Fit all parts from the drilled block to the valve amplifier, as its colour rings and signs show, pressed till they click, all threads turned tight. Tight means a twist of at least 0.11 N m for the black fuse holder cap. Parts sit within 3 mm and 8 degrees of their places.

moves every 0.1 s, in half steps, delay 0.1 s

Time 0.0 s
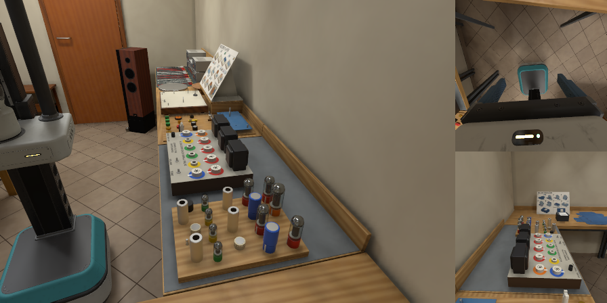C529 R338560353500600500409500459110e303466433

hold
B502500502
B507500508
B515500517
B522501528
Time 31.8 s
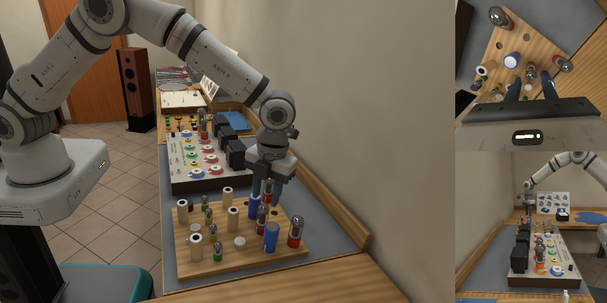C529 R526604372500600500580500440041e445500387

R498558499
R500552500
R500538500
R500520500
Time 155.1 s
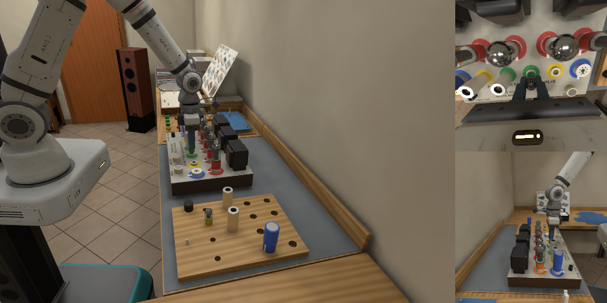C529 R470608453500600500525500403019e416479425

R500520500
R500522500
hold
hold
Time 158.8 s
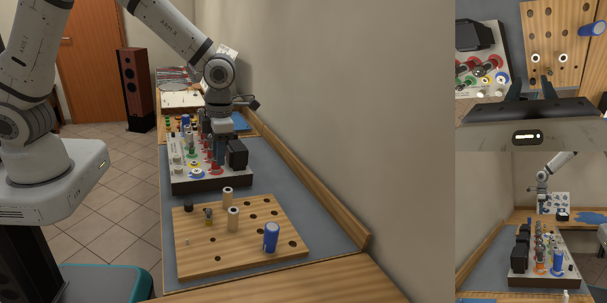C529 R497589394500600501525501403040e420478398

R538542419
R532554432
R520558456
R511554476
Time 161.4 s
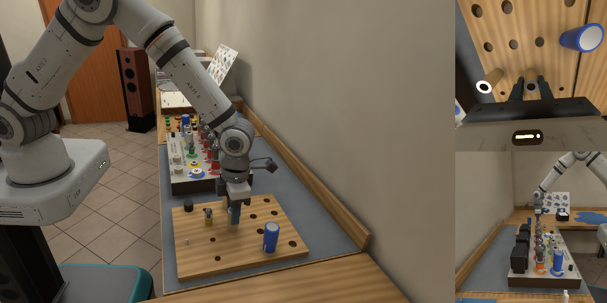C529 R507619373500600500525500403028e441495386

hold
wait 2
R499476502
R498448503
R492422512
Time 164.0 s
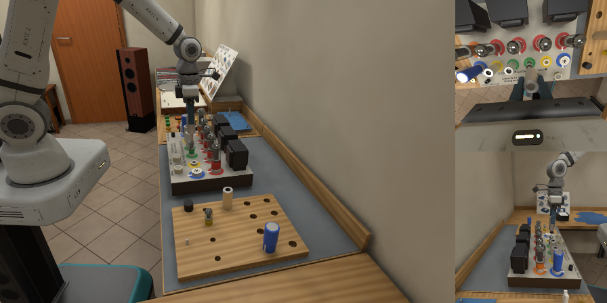C529 R470585453500600499525499403027e402471418

R500502500
hold
hold
R500500500
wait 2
R500508500
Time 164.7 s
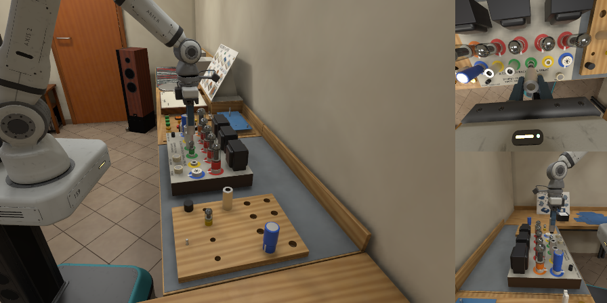C529 R470586453500600500525500403027e403471418

R500518500
R500530500
R500536500
R502540501
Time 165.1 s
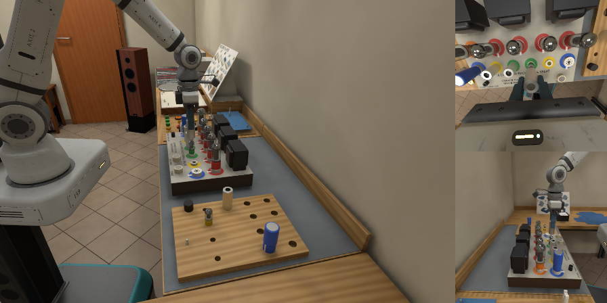C529 R470591453500600500525500403027e405472419

R500540500
R500540500
R500540500
R500540500
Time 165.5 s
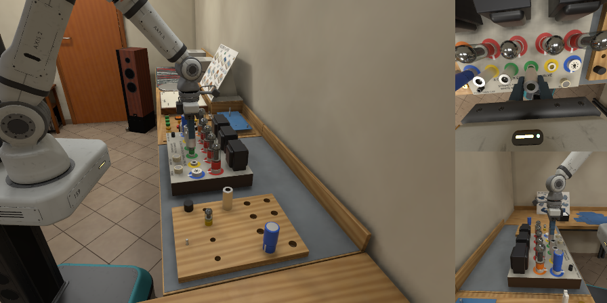C529 R470599453500600500525500403027e410475422

R500538500
R500528500
R498520499
R500514500
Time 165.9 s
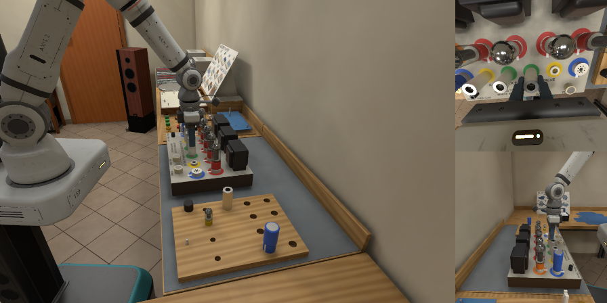C529 R470607453500600500525500403027e414478424

R500516500
R500516500
R500518500
R500524500
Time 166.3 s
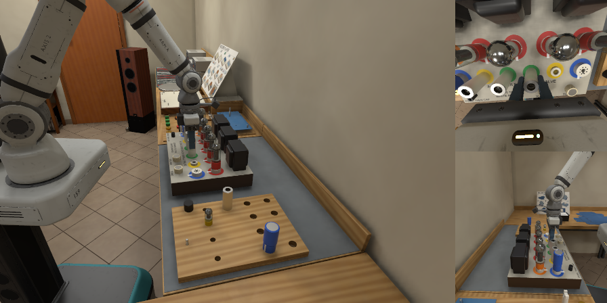C529 R470608453500600500525500403027e416478425

R500528500
R502528501
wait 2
R502514501
R502500501
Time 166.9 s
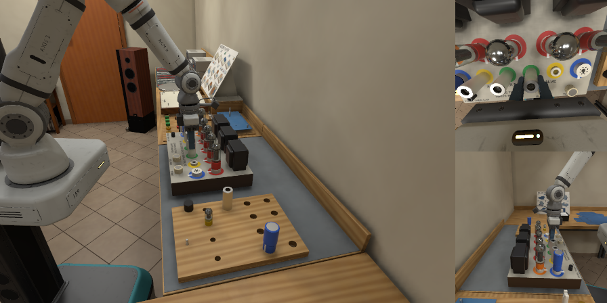C529 R470609453501600500525500403027e416479425

R502496501
hold
hold
R500500500500500500500
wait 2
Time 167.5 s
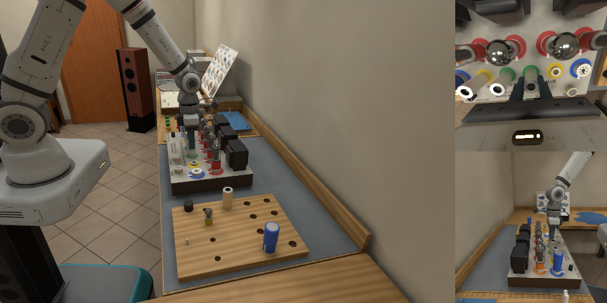C529 R470609453501600500525500403027e415478425

hold
R500500500500500500512
hold
hold
hold
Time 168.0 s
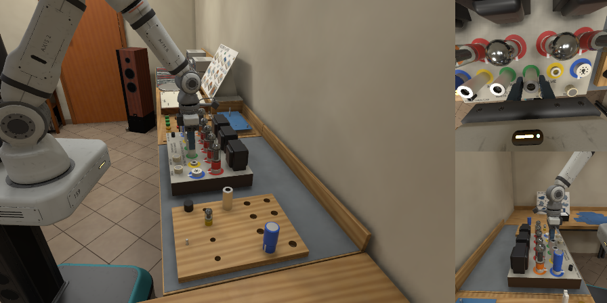C529 R470609453501600500525500403038e415478425

hold
hold
R500476500499500502500
R500450500
R502426497
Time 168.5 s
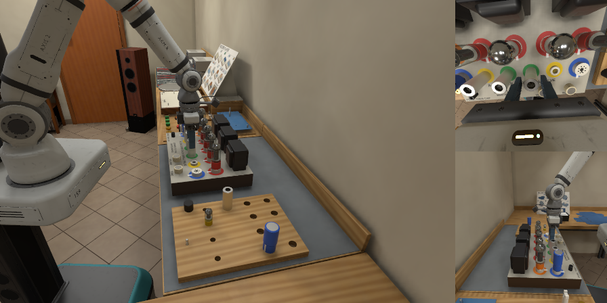C529 R470605453500600500525500403039e415478424

R503420485
R513440453
R524468419
R529488401
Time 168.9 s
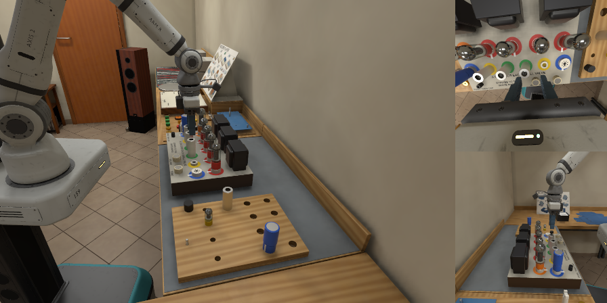C529 R471591446500600500525500403039e406472418

R528496398500500500493
R527500397
R528502395
R529502397
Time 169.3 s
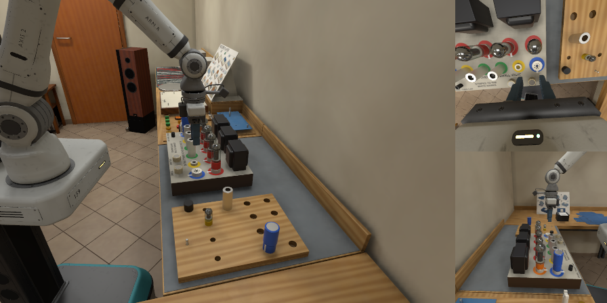C529 R478591424500600501525501403032e407472410

R529500397
R529502397
R528508395
R527520400
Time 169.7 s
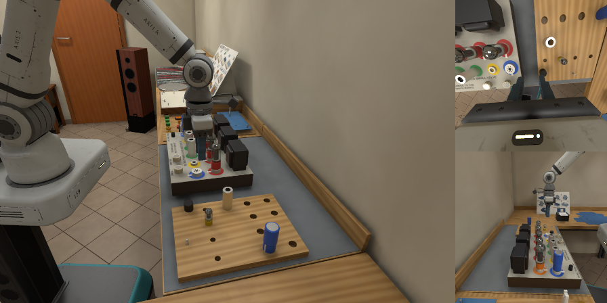C529 R484591402500600501525501403032e411473402

R526530404
R523548416
R520562431
R513566456
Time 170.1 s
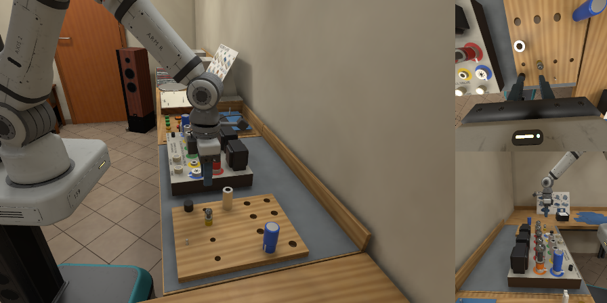C529 R489599383500600500525500403032e419477394

R507560476
R501542491
R499526497
R500512500
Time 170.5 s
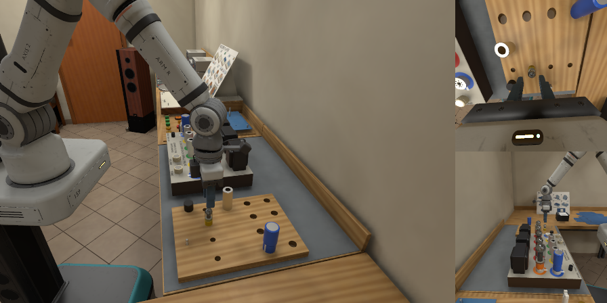C529 R491610378500600500525500403032e427483390

hold
hold
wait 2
R498514499
R498530496
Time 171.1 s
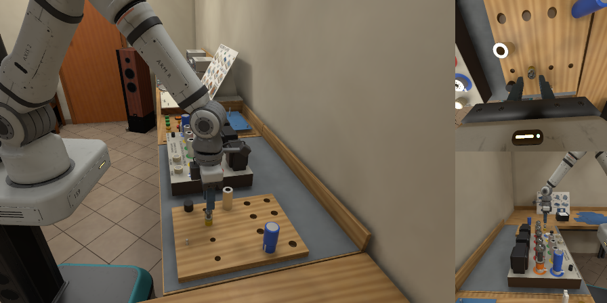C529 R491611378500600500525500403032e428484390

R498542496
R498544499
R499538502
R502528501
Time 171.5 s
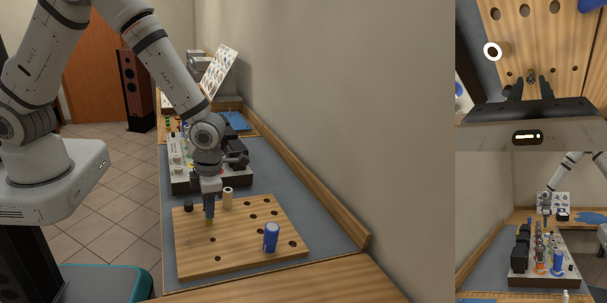C529 R490619378500600500525500403032e433487389

R500516500
hold
hold
R500498500500500500468
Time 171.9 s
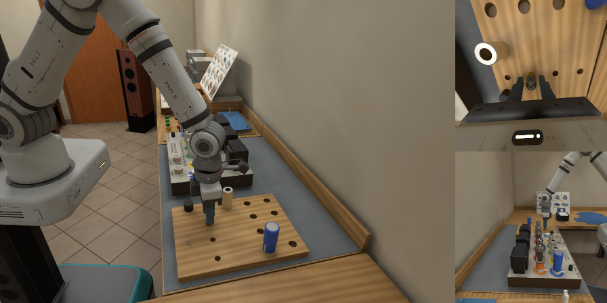C529 R490623378500600500525500403032e435489388

hold
hold
hold
hold
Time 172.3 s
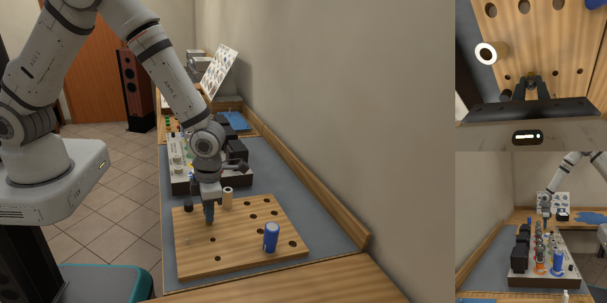C529 R490623378500600500525500403020e435489388

hold
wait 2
R500478500
R500454500
R497430508
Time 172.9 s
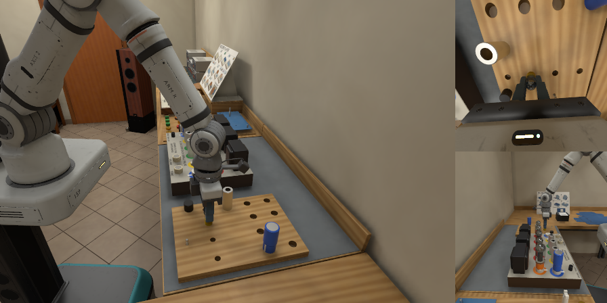C529 R491622378500600500525500403019e434489388

R494422520
R486428546
R479442573
R475460590
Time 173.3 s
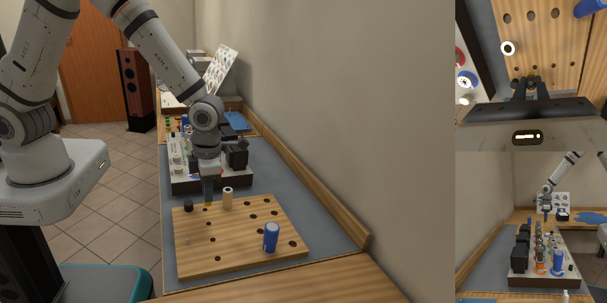C529 R489607382500600500525500403019e424481392

R472474597
R471486599
R473492600
R473496600
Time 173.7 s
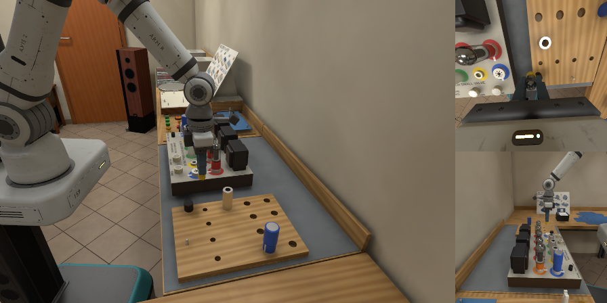C529 R483600403500600499525499403019e417476402

R473500600
R472502597
R475502594
R479504580
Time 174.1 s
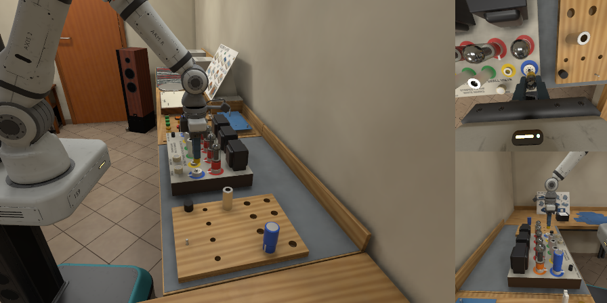C529 R477600424500600499525499403019e413474410

R483508561
R490512537
R496512517
R498508506
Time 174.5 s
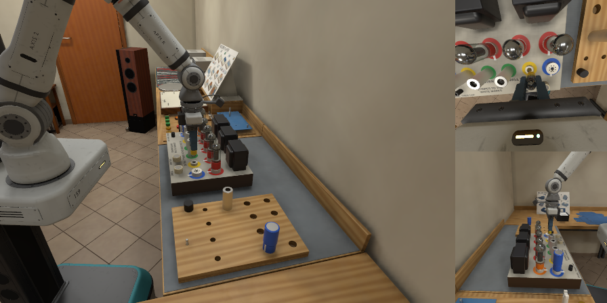C529 R474601437500600500525500403019e413475416

hold
hold
hold
R501500498
hold
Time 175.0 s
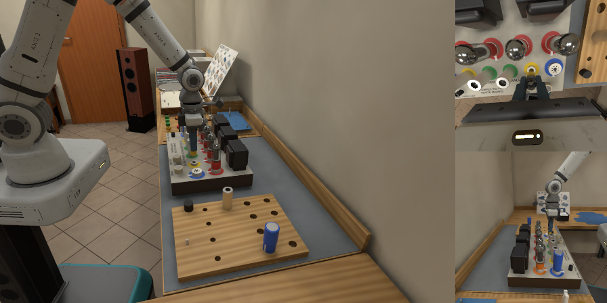C529 R474603438500600500525500403019e413475417

R500500500
hold
R500502500
R501508498
R501516498
R501522498
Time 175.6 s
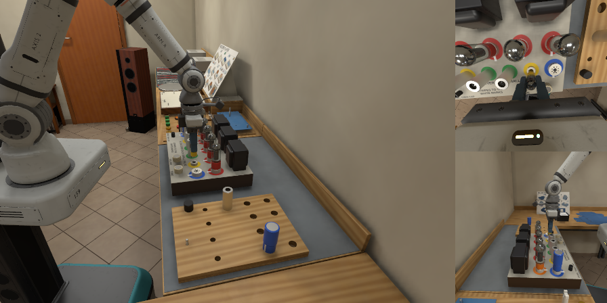C529 R474604438500600500525500403019e414476417

R500524500
R500520500
R500516500
R500514500
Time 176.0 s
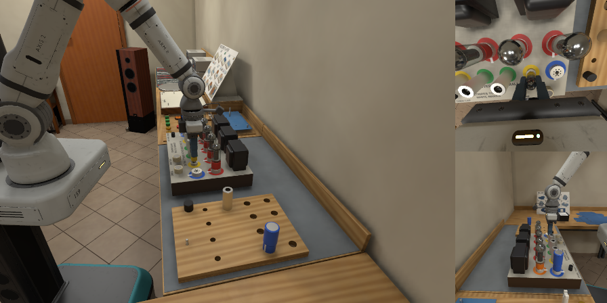C529 R474608438500600500525500403019e417477418

R500518500
R502522501
R502522501
R500518500
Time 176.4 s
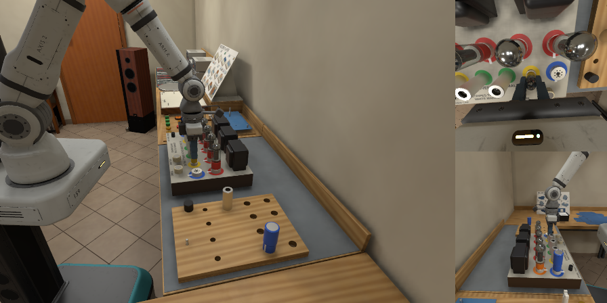C529 R474610438500600500525500403019e419478418

hold
hold
R502508501
R500498500
R500496500
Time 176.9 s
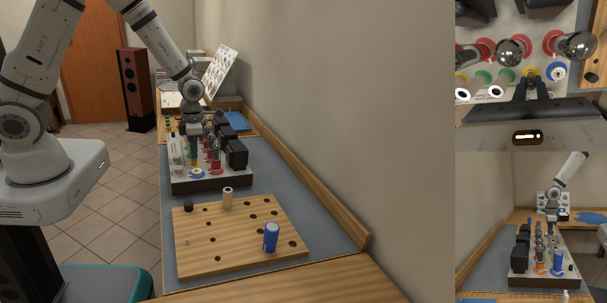C529 R474610438500600500525500403019e418478418

hold
hold
R500500500
hold
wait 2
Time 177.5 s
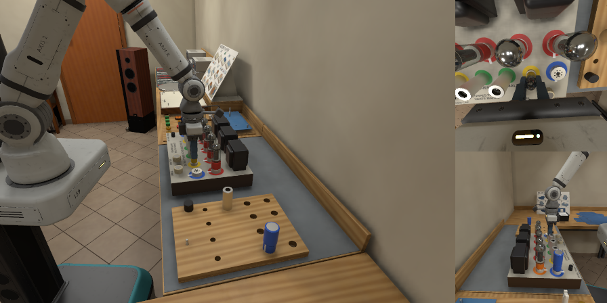C529 R474610438500600500525500403019e418478418

R500500500500500500513
hold
hold
hold
hold
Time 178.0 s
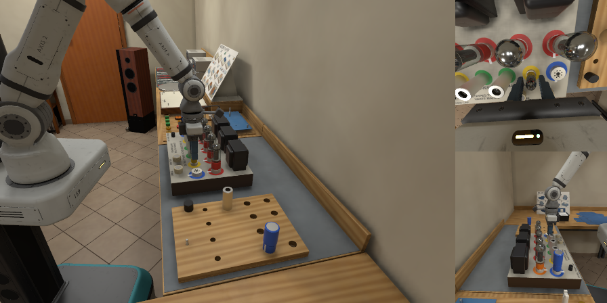C529 R474610438500600500525500403032e418478418

hold
R500476500
R501450498
R503428495
R509420487
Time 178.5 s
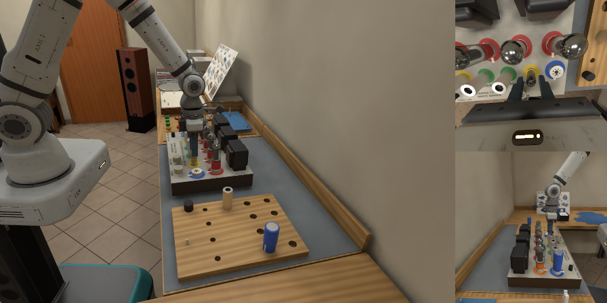C529 R474605438500600500525500403032e415476417

R525426464
R540442438
R553468422
R557488416500500500509
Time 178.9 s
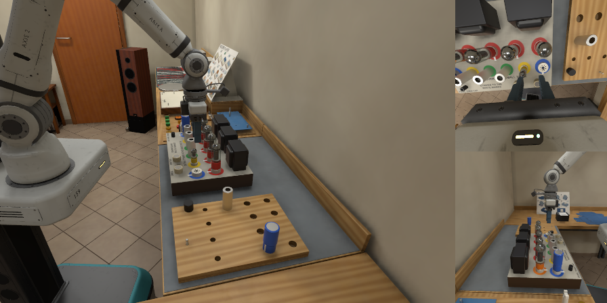C529 R479590430500600500525500403032e408472411

R559498414
R560502412
R559512414
R556522417
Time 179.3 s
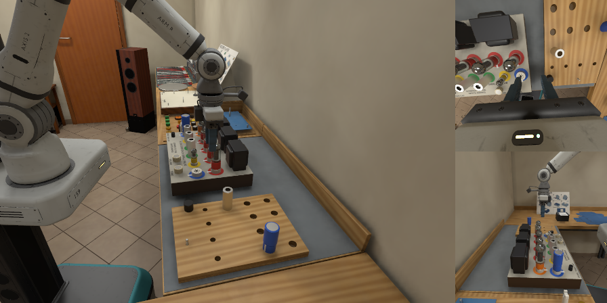C529 R491588412500600501525501403041e416475405

R548542429
R538560444
R524566465
R511560483
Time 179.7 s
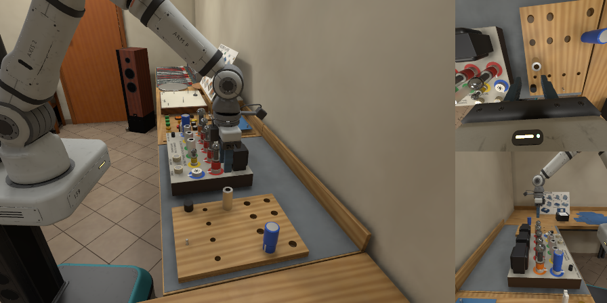C529 R502597397500600501525501403041e427482399

R503544495
R501528498
hold
R500502500
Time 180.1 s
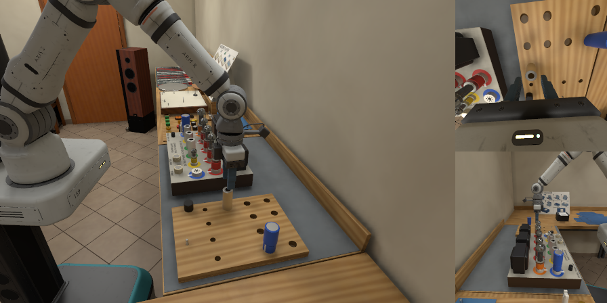C529 R503607395500600500525500403041e433487398

hold
hold
hold
R497514501
R494530501
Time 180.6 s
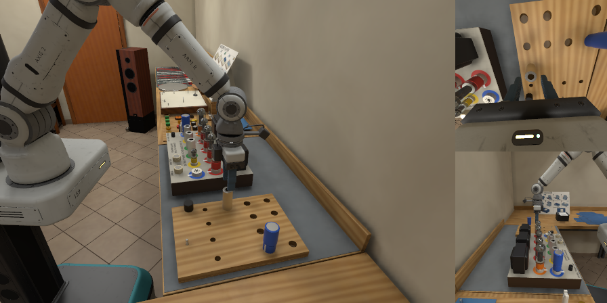C529 R504607395500600500525500403041e433487398

R497542501
R500544500
R500538500
R500528500
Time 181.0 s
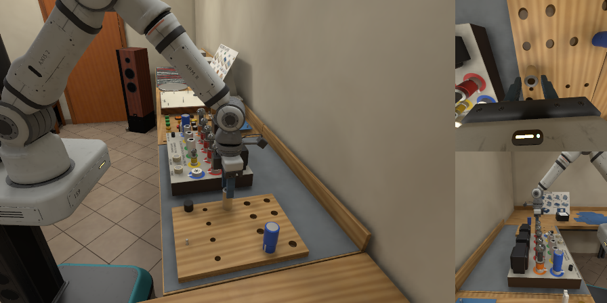C529 R503615395500600500525500403041e437490398

R500514500
hold
hold
R500500500500500500460
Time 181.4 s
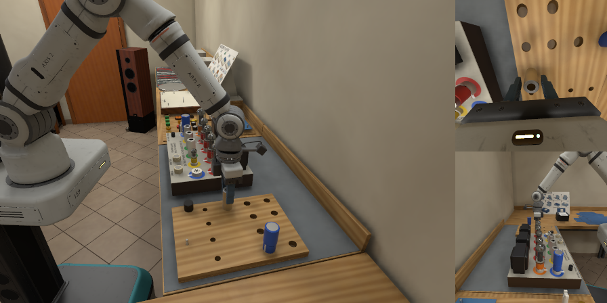C529 R503619395500600500525500403041e439492397

hold
hold
hold
hold
hold
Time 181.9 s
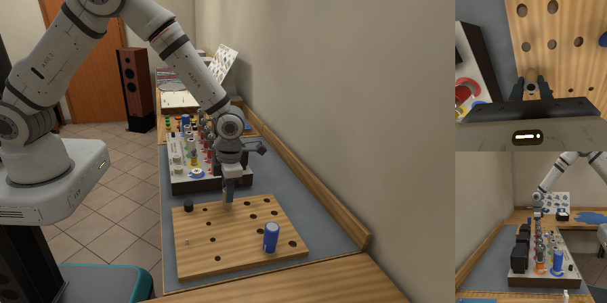C529 R503619395500600500525500403028e439492397

hold
hold
R499478502
R499454502
R495430504
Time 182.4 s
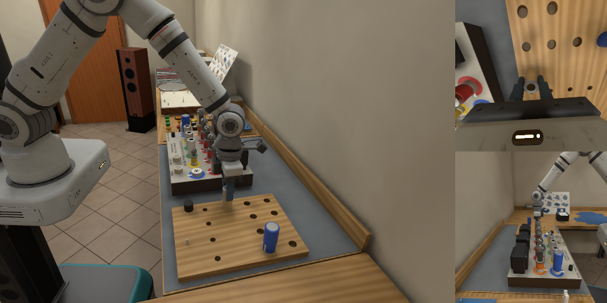C529 R503616395500600500525500403028e438491398

R492418509
R486410520
R480408530
R470416545
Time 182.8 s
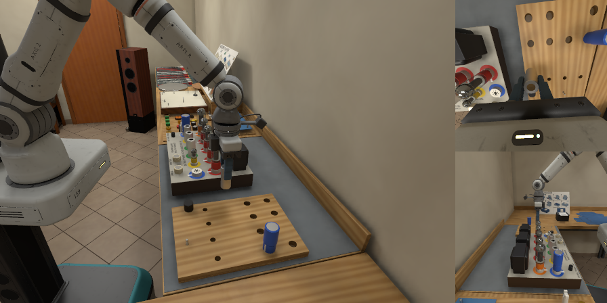C529 R501599398500600500525500403028e429483399

R461428558
R453446569
R448464576
R444482583
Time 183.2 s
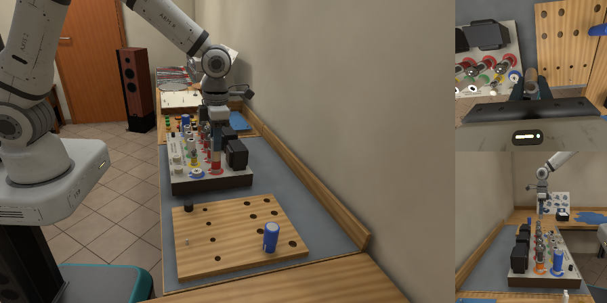C529 R492585411501600500525500403028e415475404

R443492584
R444498583
R448502576
R458506566
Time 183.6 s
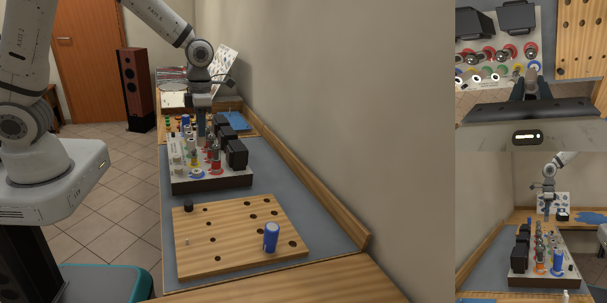C529 R480583428500600500525500403028e406471409

R467508552
R479512531
R491514513
R498510503
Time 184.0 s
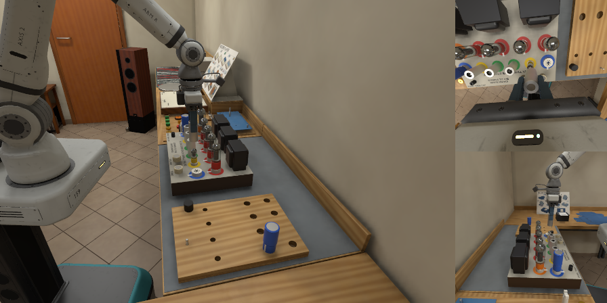C529 R474585438500600500525500403028e403470413

hold
hold
hold
hold
R500508500
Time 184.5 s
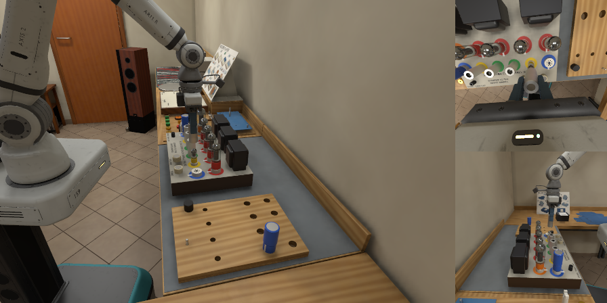C529 R474586438500600500525500403028e403470413

R499518502
R499530502
R500536500
R500538500
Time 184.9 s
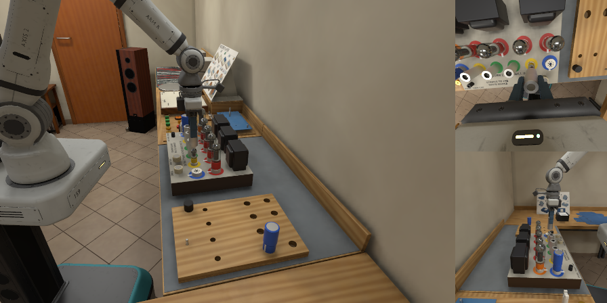C529 R474591438500600500525500403028e405471414

R500538500
R500540500
R500540500
R500538500
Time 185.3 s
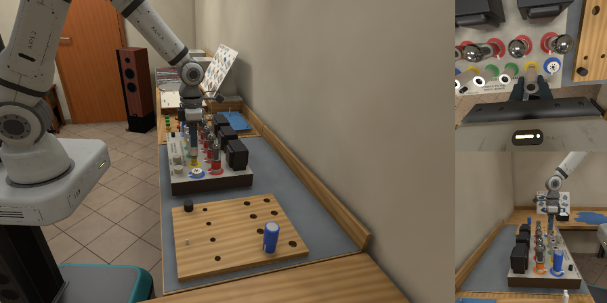C529 R474599438500600500525500403028e411474416

R500536500
R498528499
R500520500
R500516500
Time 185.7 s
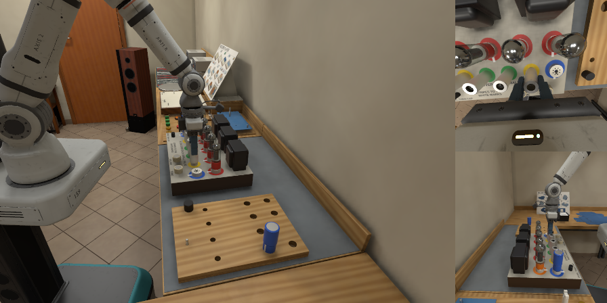C529 R474606438500600500525500403028e415477417

R500516500
R500514500
R499516502
R500522500
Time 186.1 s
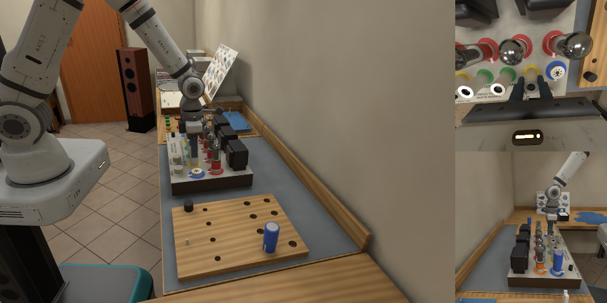C529 R474608438500600500525500403028e417478418

R500528500
hold
R499526502499500502500
hold
hold
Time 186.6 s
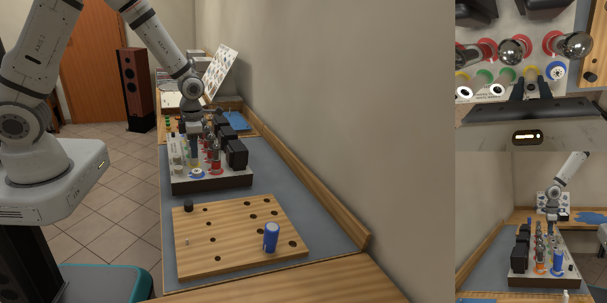C529 R474609438501600500525500403028e418478418

R499512502
R499500502
R499498502
hold
